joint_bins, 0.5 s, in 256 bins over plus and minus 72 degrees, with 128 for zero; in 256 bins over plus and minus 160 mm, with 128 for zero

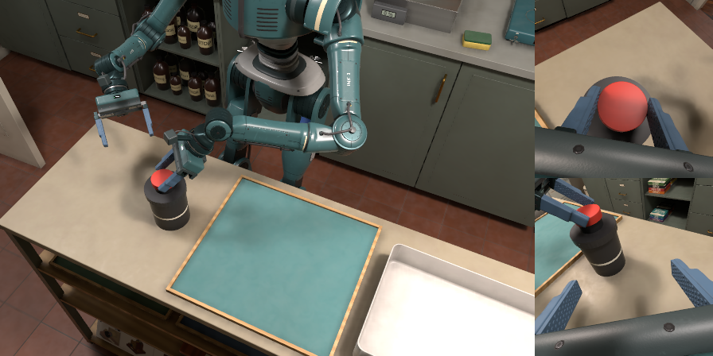R joints 16 33 -19 109 -111 54 -32, 509 -121 1009, 52 72 -46, 81 -58 0, 110. L joints 53 34 -60 100 -131 57 17, 564 55 1017, 54 -48 -69, -65 -76 1, 57. Torso joints 489. Base. Camera 1044 696 1932, -53 -36 -77, -57 82 1

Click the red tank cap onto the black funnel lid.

129 128 128 127 128 128 128 255 126 126 126 123 127 125 126 107 128 128 128 128
